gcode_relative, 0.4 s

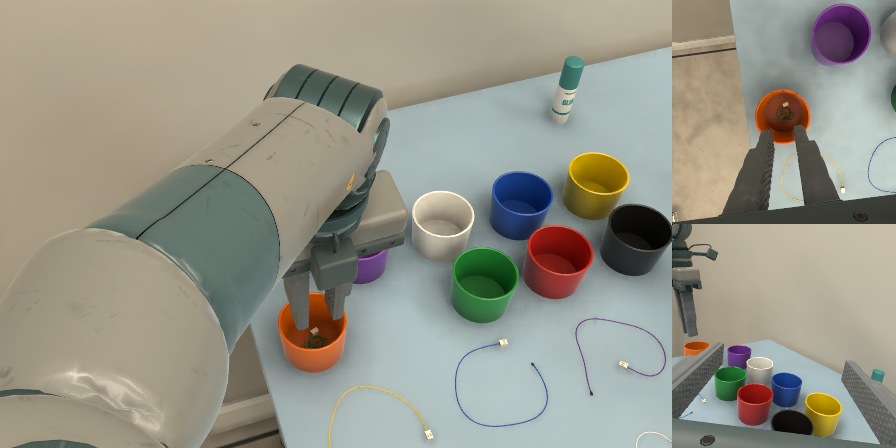R 585 -29 190, 65 76 -7, 76 -65 -3, 128. L 608 390 100, 13 2 -99, 10 -100 0, 23. Camera 230 457 681, 63 -14 -77, -24 -97 -1

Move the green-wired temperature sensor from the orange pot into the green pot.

T1 G91 G1 X0.7 Y-0.1 Z-0.4
T2 G91 G1 X10.3 Y1.5 Z-49.6 A-0.7 B6.8 C0.0 S22.6
